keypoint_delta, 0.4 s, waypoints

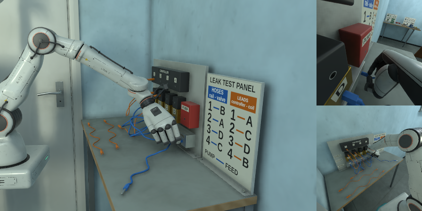R 81 395 1082, 39 91 15, 35 0 -94, 0, tips 22 53 154, 26 76 157, 9 62 98, -14 58 87, -31 57 79. Base. Camera 436, 0 21 98, 100 -2 0

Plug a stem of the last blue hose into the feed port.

R501499501501499502501499502t504513494i503487493m500500499r499500499l500500498 B500500500
